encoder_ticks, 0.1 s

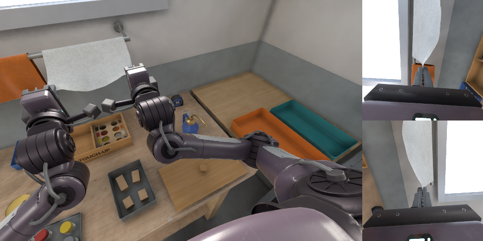R joints 41 30 -60 124 65 -59 -91, 588 -101 383, 100 1 -3, 3 0 100, 2. L joints 43 31 -62 124 67 -59 -91, 588 105 383, 100 1 -3, -3 1 -100, 2. Torso joints 810. Base. Head -27 47. Camera 127 -36 641, 61 -31 -73, -45 -89 0
2515,2386,1365,3461,2787,1376,1015,2,2535,2398,1340,3459,2815,1375,1010,2,810,0,0,2048,1741,2579

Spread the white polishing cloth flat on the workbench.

2627,2393,1287,3473,2935,1212,933,0,2655,2401,1262,3468,2970,1197,919,0,809,0,0,2048,1740,2579
